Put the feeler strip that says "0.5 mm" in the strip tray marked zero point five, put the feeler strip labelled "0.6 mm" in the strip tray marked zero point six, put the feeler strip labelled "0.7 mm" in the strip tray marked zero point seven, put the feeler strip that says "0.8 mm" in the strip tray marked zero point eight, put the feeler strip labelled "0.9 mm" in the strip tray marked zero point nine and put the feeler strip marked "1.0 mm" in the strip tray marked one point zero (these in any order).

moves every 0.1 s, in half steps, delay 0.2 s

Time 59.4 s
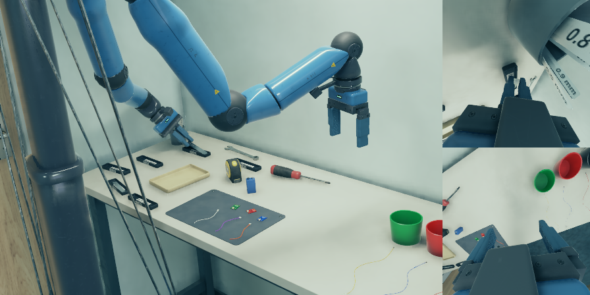C522 R565653622500600500549500413094e493619599 L453708781566575494568444548012e406622718

hold
hold
hold
hold
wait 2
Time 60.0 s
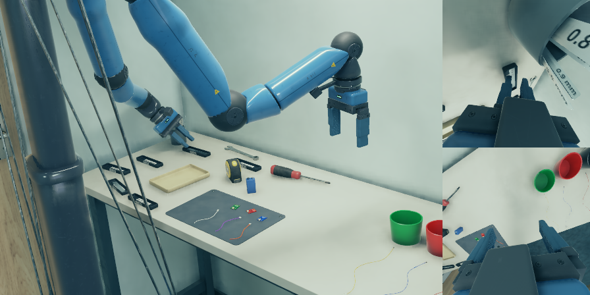C522 R565653622500600500549500413094e493619599 L453708782566575494568444548021e406622718

L493482501
L488462502501500504500
L485450504506498516500
L488446507510494528500
L493444511518490540500
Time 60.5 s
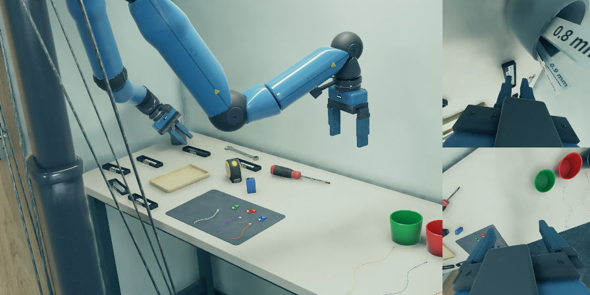C522 R565653623500600500549500413094e493619599 L451703782563577495570446547021e405624711

L500444513521488547500
L504452515524486548500
L507462518526484546500
L506470516529484546500
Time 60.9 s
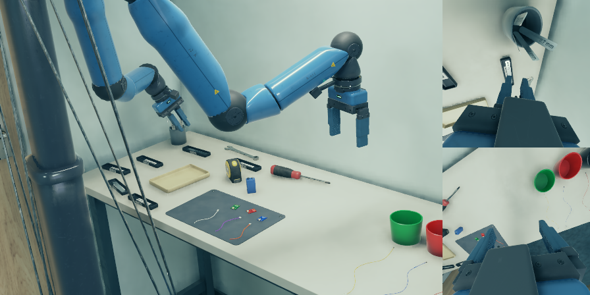C522 R565653622500600500549500413094e493619599 L450691784536593511580463547021e407627701

L504476515529484546500
L506482513530484545500
L506486513532484544500
L503488513535486544500
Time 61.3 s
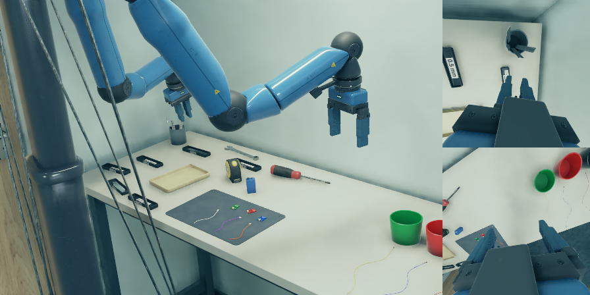C522 R565653622500600500549500413094e493619599 L452684788495593536584484552021e412627699

L500490513536488543500
L497496513535488539500
L495502512531490534500
L492506512526492528500
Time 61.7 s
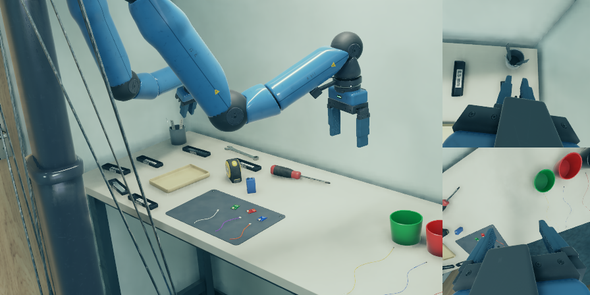C522 R565653622500600500549500413094e493619599 L452683790467577554582495558021e419625701

L492508512521496522500
L492510512514498514500
L491512508
L494510505501500502500
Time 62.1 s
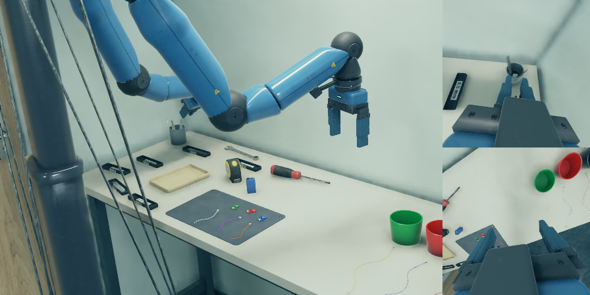C522 R565653622500600500549500413094e493619599 L451684793450558564579500561021e425623704

L497506503
L498502501
hold
hold
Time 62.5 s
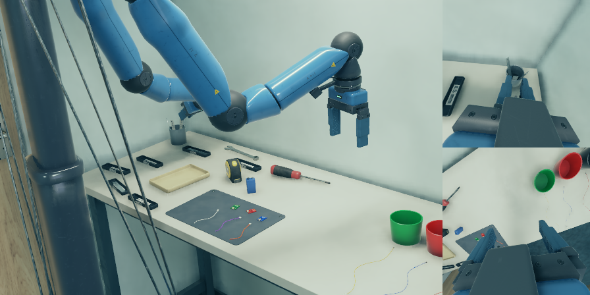C522 R565653622500600500549500413094e493619599 L450686794449556565579500561021e426623705

L494514508
L487528516
L486532517502498499500
L487530516
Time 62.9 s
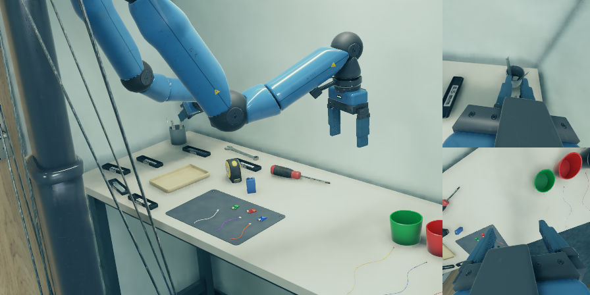C522 R565653622500600500549500413094e493619599 L448689796449556565579500562021e427622707

L490522513500500500500
L494512508
L497506503
hold
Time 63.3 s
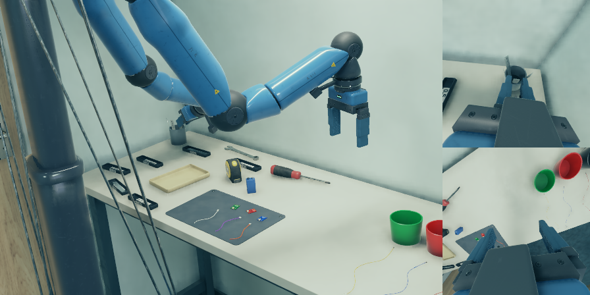C522 R565653622500600500549500413094e493619599 L446694799449556565578500562021e429619711

hold
L500498500500500500486
hold
L500500500
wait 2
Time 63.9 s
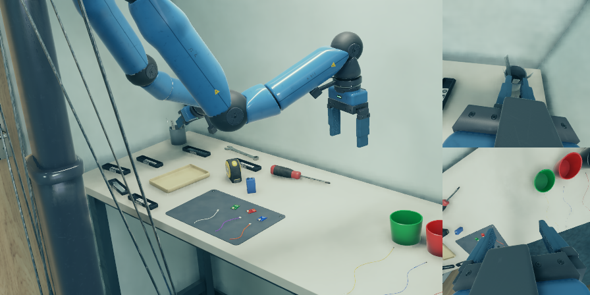C522 R565653622500600500549500413094e493619599 L446694799449556565578500562021e429619711

hold
hold
hold
L500480500
L500456500
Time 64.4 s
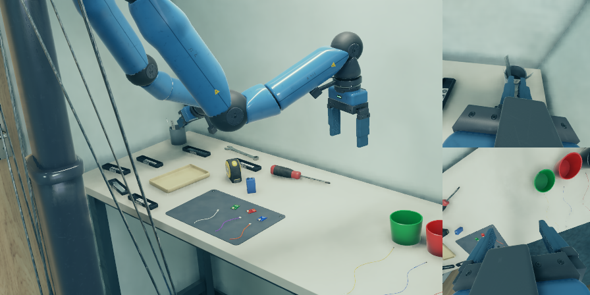C522 R565653622500600500549500413094e493619599 L446694799449556565578500562012e430619711

L499428498
L499408498500500500500
L500400497493498495500
L506408495485496489500
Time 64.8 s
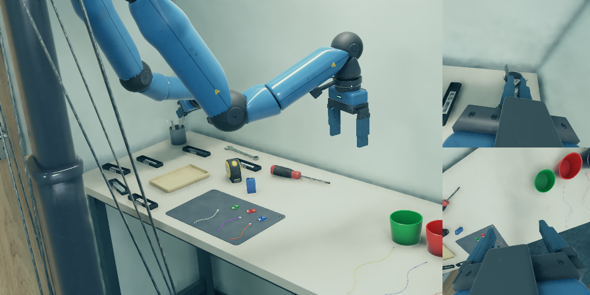C522 R565653622500600500549500413094e493619599 L446680799449557565579500562012e423623705

L518438487474496478500
L532468479463496468500
L542490472456498464500
L550504466455500462500
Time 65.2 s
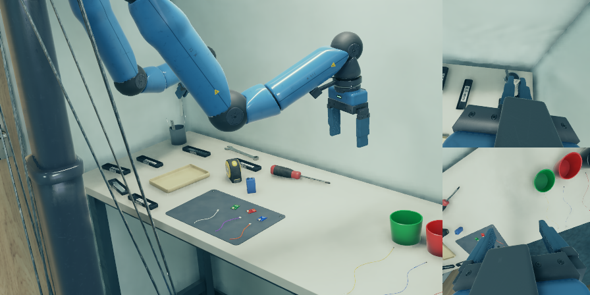C522 R565653622500600500549500413094e493619599 L450666796459575552577499564012e422624705

L555510459457502461500
L559516453457504461500
L563522450457504461500
L563528447457504461500
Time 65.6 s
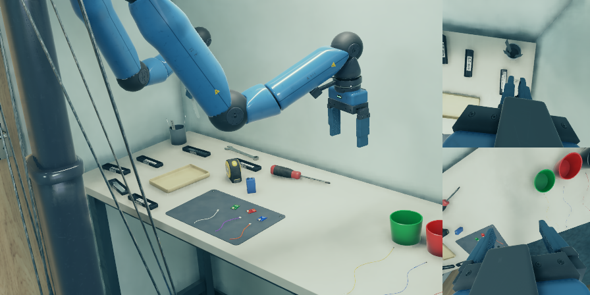C522 R565653622500600500549500413094e493619599 L462668787484596524578497563012e423622710

L566536442455506459500
L568544438457506458500
L570558431459504461500
L569570426461502463500
